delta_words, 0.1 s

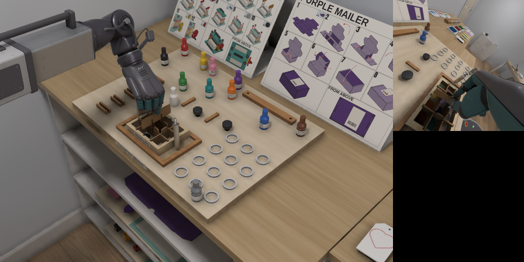R -135 756 931, -4 100 4, 64 5 -77, 0, tips 22 42 122, 22 58 122, 5 29 74, -9 31 82, -18 33 72. Base. Camera 868, -2 67 75, 100 3 0

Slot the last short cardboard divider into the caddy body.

R down 2 tipaway 0t500503499i500497500m500500501r500500500l500500500 B500500500
